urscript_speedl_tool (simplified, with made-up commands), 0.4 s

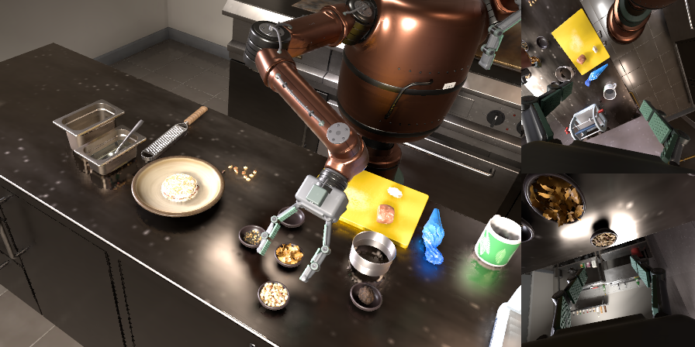R 111 730 612, -48 60 -64, 80 0 -60, 97. L 569 387 883, 0 100 0, 97 0 23, 138. Camera 835, 5 63 77, 100 -8 0

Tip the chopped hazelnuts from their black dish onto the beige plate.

right: speedl(in_tool([0.012, 0.000, 0.018, 0.00, 0.00, 0.00]), a=5)
right: rq_move(89)
left: speedl(in_tool([0.000, 0.000, 0.000, 0.00, 0.00, 0.00]), a=5)
left: rq_move(0)
